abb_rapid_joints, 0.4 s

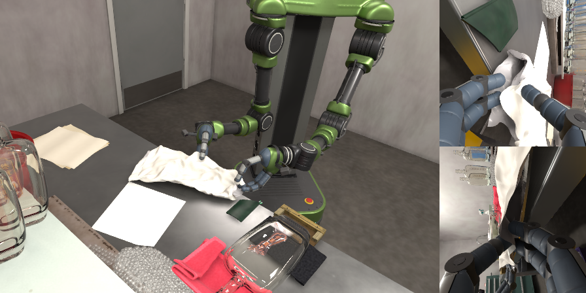R joints 55 -13 117 118 -50 74, 482 -487 784, 98 -15 -16, -18 -11 -98, 0, tips 0 -6 146, 12 4 147, -12 3 148. L joints -40 35 66 96 -34 78, 618 -375 789, 38 -81 -44, -4 -49 87, 18, tips 0 18 145, 12 -17 147, -12 -17 147. Torso joints 335. Camera 1350 -570 1403, -83 13 -55, 11 99 7
T_ROB_R: MoveAbsJ [54.6,-13.0,117.4,118.0,-49.8,74.0], vmax, fine, tool0;
T_ROB_R: g_MoveTo 0.0;
T_ROB_R: Set_thumb [0.0,-5.6,145.7];
T_ROB_R: Set_index [11.5,3.7,147.3];
T_ROB_R: Set_middle [-11.5,3.2,147.7];
T_ROB_L: MoveAbsJ [-39.8,35.4,66.3,96.3,-33.6,78.4], vmax, fine, tool0;
T_ROB_L: g_MoveTo 18.1;
T_ROB_L: Set_thumb [0.0,18.2,145.5];
T_ROB_L: Set_index [11.5,-17.0,146.8];
T_ROB_L: Set_middle [-11.5,-16.9,146.5];
Set_torso [335.0];

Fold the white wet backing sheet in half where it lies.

T_ROB_R: g_MoveTo 0.5;
T_ROB_R: Set_thumb [0.0,10.5,137.5];
T_ROB_R: Set_index [11.5,-9.7,141.0];
T_ROB_R: Set_middle [-11.5,-10.5,140.8];
T_ROB_L: MoveAbsJ [-38.8,34.7,68.1,94.7,-34.4,80.5], vmax, fine, tool0;
T_ROB_L: g_MoveTo 18.2;
T_ROB_L: Set_thumb [0.0,19.0,145.7];
T_ROB_L: Set_index [11.5,-16.8,146.7];
T_ROB_L: Set_middle [-11.5,-17.9,147.0];
